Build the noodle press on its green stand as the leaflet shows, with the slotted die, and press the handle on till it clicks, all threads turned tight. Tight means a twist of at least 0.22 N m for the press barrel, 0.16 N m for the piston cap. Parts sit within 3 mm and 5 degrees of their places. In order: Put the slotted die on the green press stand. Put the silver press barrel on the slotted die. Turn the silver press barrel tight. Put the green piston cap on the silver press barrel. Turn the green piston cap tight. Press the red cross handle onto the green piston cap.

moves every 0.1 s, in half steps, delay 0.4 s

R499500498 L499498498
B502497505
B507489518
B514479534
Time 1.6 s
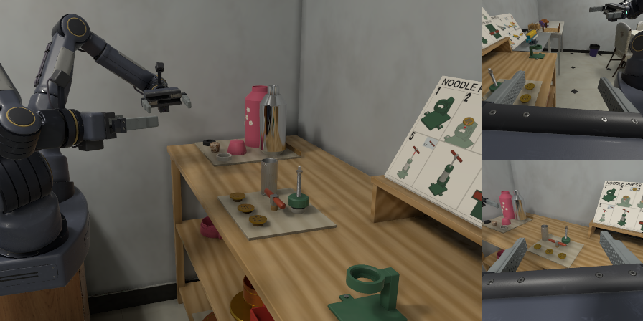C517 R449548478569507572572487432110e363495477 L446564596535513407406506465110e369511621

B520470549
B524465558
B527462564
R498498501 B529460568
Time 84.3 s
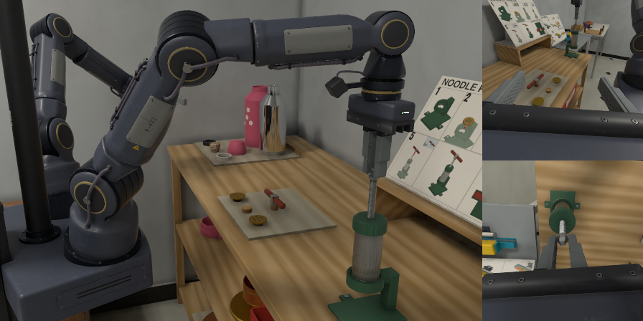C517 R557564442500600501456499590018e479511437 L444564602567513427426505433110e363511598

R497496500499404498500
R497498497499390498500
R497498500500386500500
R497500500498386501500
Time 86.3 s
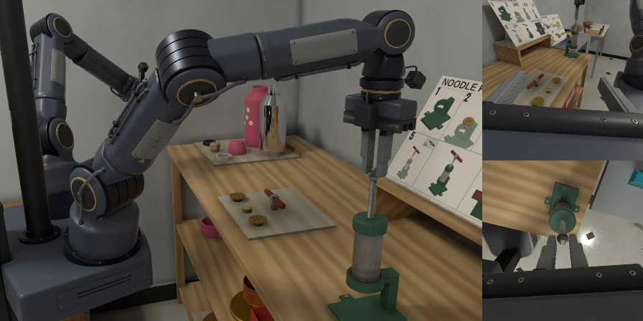C517 R557564442500600500577500437018e481518426 L444564602567513427426505433110e363511598

R497498500500392500482
R497498500500434500500
hold
hold
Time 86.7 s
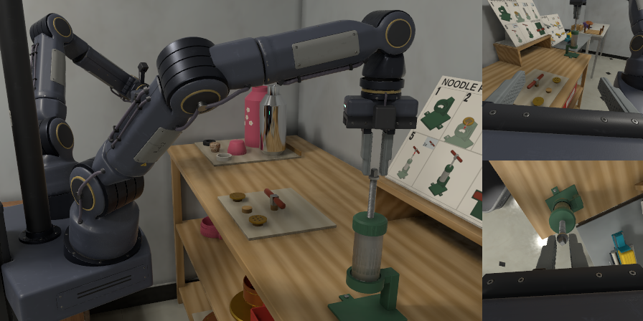C517 R557564442500600500599500517018e482520424 L444564602567513427426505433110e363511598

hold
hold
hold
hold
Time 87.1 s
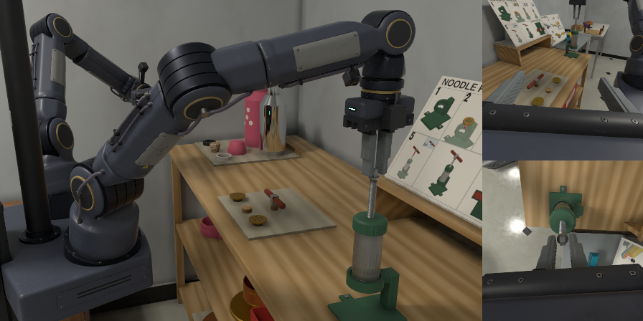C517 R557564442500600500590500544008e482521423 L444564602567513427426505433110e363511598

R499498498500548500500
R499498498500594500500
R499498498500610500500e498494507
R497498497500616500500
R497498497500614500500
R497498497500614500500
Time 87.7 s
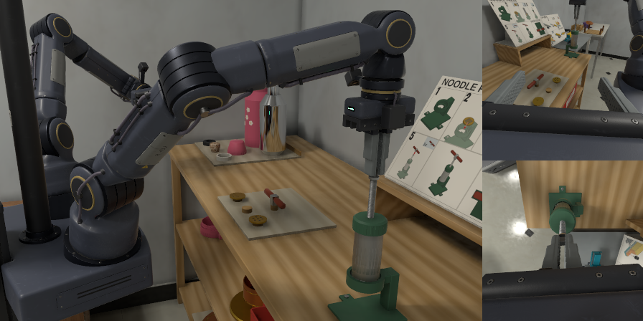C517 R557564442500600500598500522007e482520424 L444564602567513427426505433110e363511598

R499498498500612500500
R499498498498614501500
R499498498498616501500
R497498497499614498500
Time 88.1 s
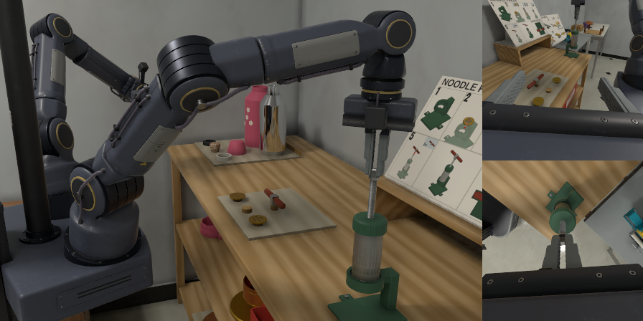C517 R557564442500600500580500441007e481518426 L444564603567513427426505433110e363511598

R497498497499616498500
R499498498500614500500
R499498498500614500500
R499498498500612500500
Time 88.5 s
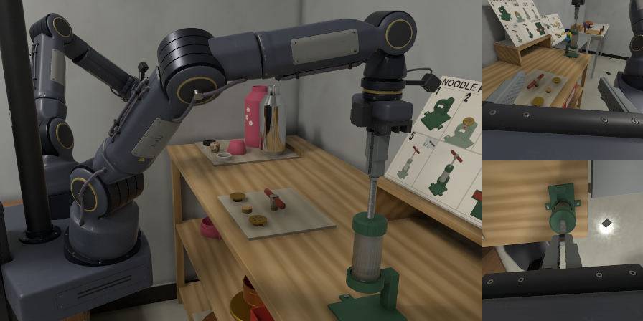C517 R557564442499600500508500400007e480516429 L444564602567513427426505433110e363511598

R499498498500612500500
R499498498500616500500
R499498498500614500500
R499498498500612500500
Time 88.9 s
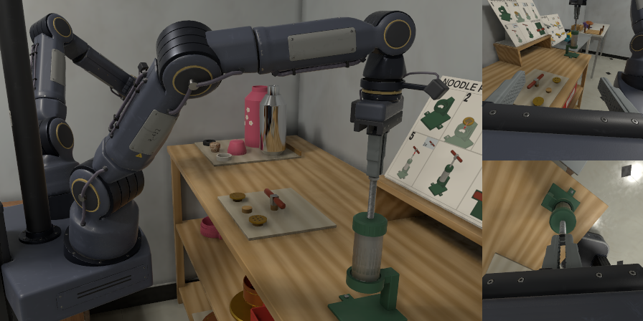C517 R557564442500600501430500428007e480514432 L444564602567513427426505433110e363511598

R499498498500612500500
R499498498500614500500e499498506
R499498498500614500500
R499498498500608500511
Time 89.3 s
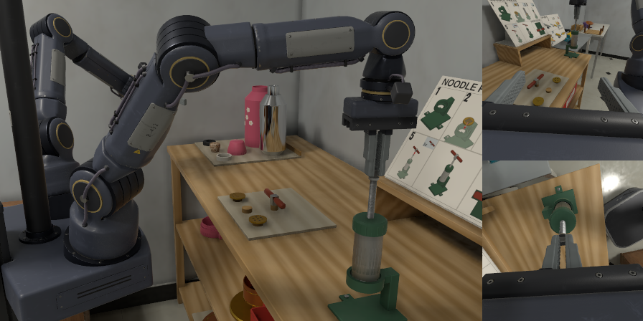C517 R557564442500600501400500506007e479512434 L444564602567513427426505433110e363511598

R499498498500566500500
R499498498500524500500
hold
hold
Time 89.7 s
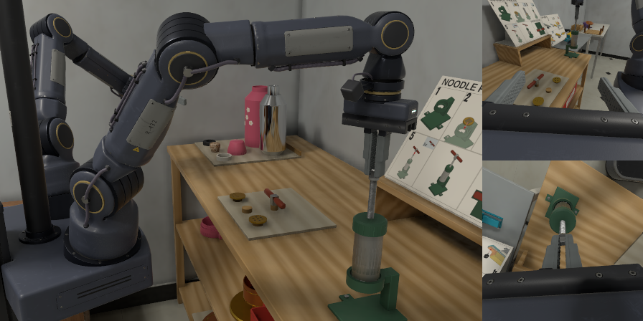C517 R557564442500600500439500579007e479511436 L444564602567513427426505433110e363511598

hold
hold
hold
R498500501
hold
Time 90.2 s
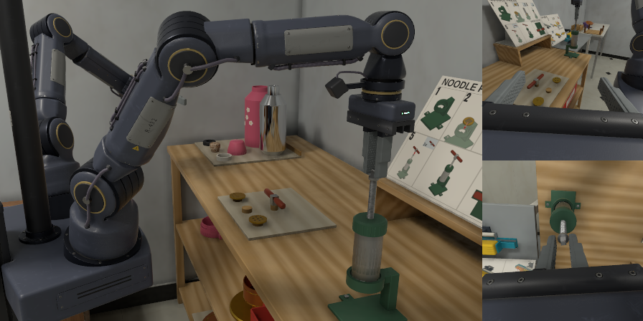C517 R557564442500600500456500590018e479511436 L444564602567513427426505433110e363511598

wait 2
R496498498500454500500
R496498498500406500500
R497498497499388498500
R499498498499386498500
R497498500500386500500
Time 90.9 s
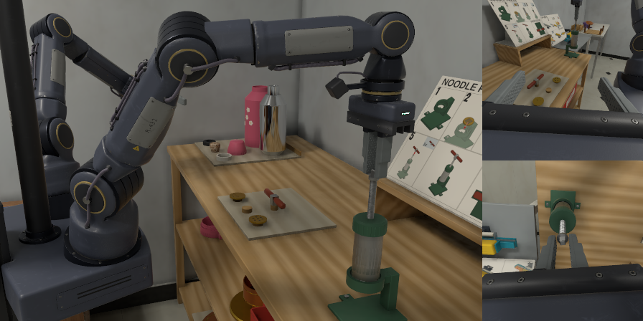C517 R557564442500600500452500587018e479511436 L444564602567513427426505433110e363511598

R497498500500386500500
R497498500500388500500e504510483
R497500500500386500500
R499500498500386500500
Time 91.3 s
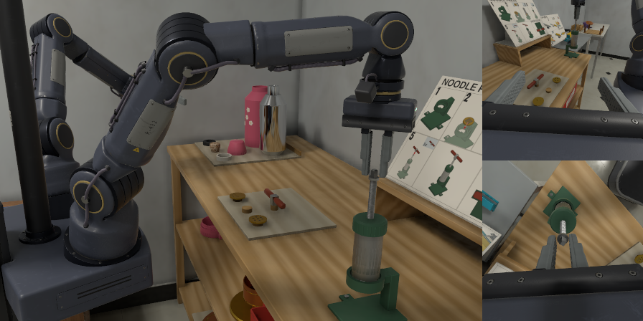C517 R557564442500600500403500523018e479512434 L444564602567513427426505433110e363511598

R499498498499386498500
R497498500499386498500
R497498500500386500500
R497498500500386500500
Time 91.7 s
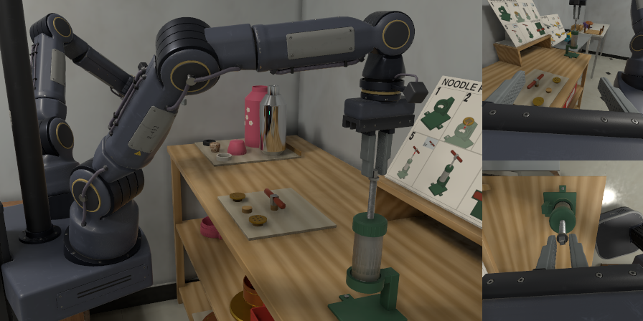C517 R557564442500600501419500442018e480514431 L444564602567513427426505433110e363510598

R499500498500388500500
R499498498500388500500
R497498500500386500500
R496498498500384500500
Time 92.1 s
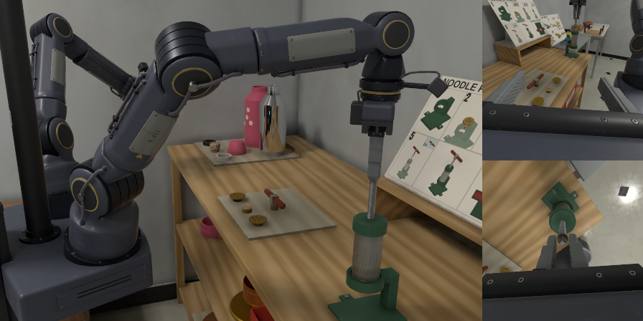C517 R557564442500600500502500400018e480515429 L444564602567513427426505433110e363511598

R497500500500384500500e508518485
R499498498500388500500
R499498498500386500500
R497498500500388500500
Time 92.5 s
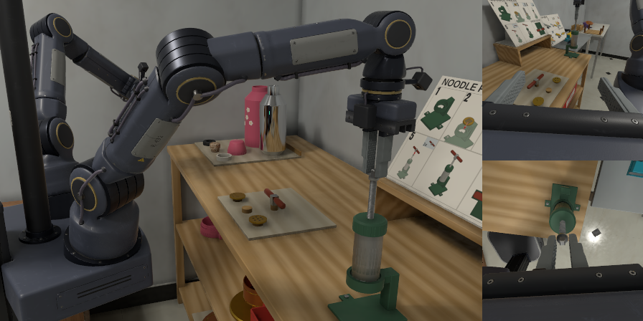C517 R557564442500600500570500428018e481518427 L444564602567513427426505433110e363511598

R497500500500396500482
R497500500500436500500
R497498500500476500500
hold
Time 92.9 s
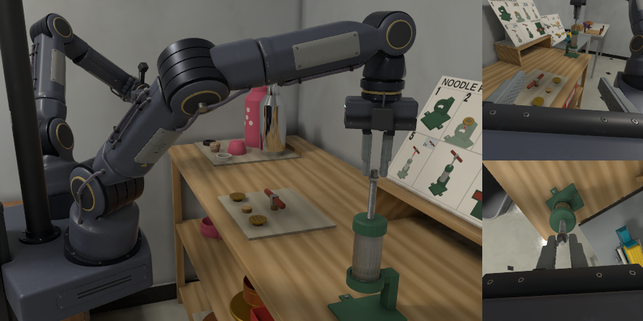C517 R557564442500600500600500506018e482521424 L444564602567513427426505433110e363511598

hold
hold
hold
hold
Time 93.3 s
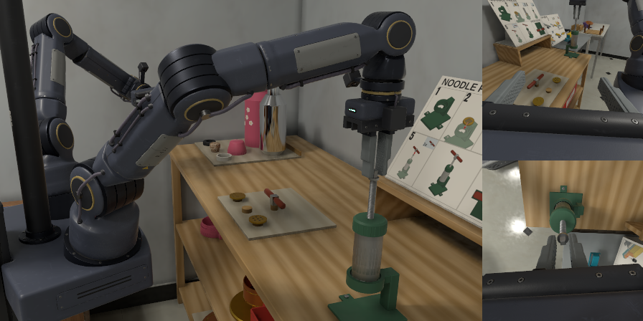C517 R557564442500600500590500544016e483522423 L444564602567513427426505433110e363511598

R497498500500548500500
R497498500500598500500
R497498500500614500500
R497498500500614500500
R497498500500614500500
